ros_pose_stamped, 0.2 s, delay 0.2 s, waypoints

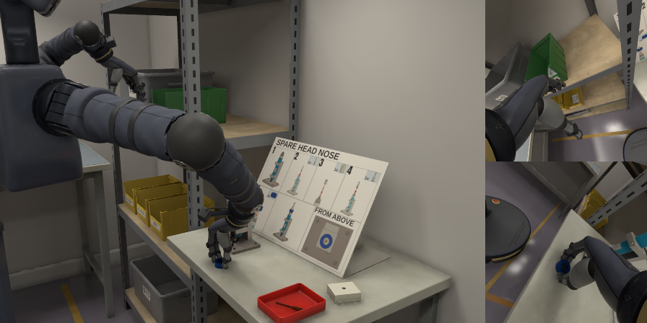R 351 -338 16, 0 0 -100, 23 97 0, 27, tips 15 25 124, 24 67 125, 7 67 125, -10 40 64, -21 39 59. L 385 126 388, 0 0 -100, -100 0 0, 96, tips 15 12 123, 21 -106 124, 4 -106 125, -13 -107 122, -28 -104 102. Base. Camera -326 -1102 532, 68 69 -25, 71 -71 -1
right_pose: {position: {x: 0.3513, y: -0.3381, z: 0.0157}, orientation: {x: -0.115, y: -0.993, z: 0.000, w: 0.001}}
right_gripper: {position: 0.0269}
right_thumb: {thumb_x: 0.0152, thumb_y: 0.0251, thumb_z: 0.1241}
right_index: {index_x: 0.0238, index_y: 0.0668, index_z: 0.1252}
right_middle: {middle_x: 0.0066, middle_y: 0.0672, middle_z: 0.1250}
right_ring: {ring_x: -0.0098, ring_y: 0.0400, ring_z: 0.0642}
right_little: {little_x: -0.0212, little_y: 0.0388, little_z: 0.0586}
left_pose: {position: {x: 0.3852, y: 0.1258, z: 0.3885}, orientation: {x: 0.708, y: -0.707, z: -0.001, w: 0.001}}
left_gripper: {position: 0.0960}
left_thumb: {thumb_x: 0.0151, thumb_y: 0.0120, thumb_z: 0.1231}
left_index: {index_x: 0.0211, index_y: -0.1057, index_z: 0.1242}
left_middle: {middle_x: 0.0040, middle_y: -0.1062, middle_z: 0.1253}
left_ring: {ring_x: -0.0125, ring_y: -0.1069, ring_z: 0.1215}
left_little: {little_x: -0.0281, little_y: -0.1044, little_z: 0.1022}
base: {forward: 0.0000, left: 0.0000, turn_left: 0.000}

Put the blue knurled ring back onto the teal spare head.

right_pose: {position: {x: 0.3515, y: -0.3382, z: 0.0377}, orientation: {x: -0.118, y: -0.993, z: 0.000, w: -0.002}}
right_gripper: {position: 0.0119}
right_thumb: {thumb_x: 0.0162, thumb_y: 0.0345, thumb_z: 0.1223}
right_index: {index_x: 0.0228, index_y: 0.0619, index_z: 0.1243}
right_middle: {middle_x: 0.0063, middle_y: 0.0628, middle_z: 0.1234}
right_ring: {ring_x: -0.0097, ring_y: 0.0399, ring_z: 0.0604}
right_little: {little_x: -0.0202, little_y: 0.0395, little_z: 0.0554}
left_pose: {position: {x: 0.3851, y: 0.1262, z: 0.3882}, orientation: {x: 0.707, y: -0.707, z: 0.000, w: 0.001}}
base: {forward: 0.0000, left: 0.0001, turn_left: 0.000}
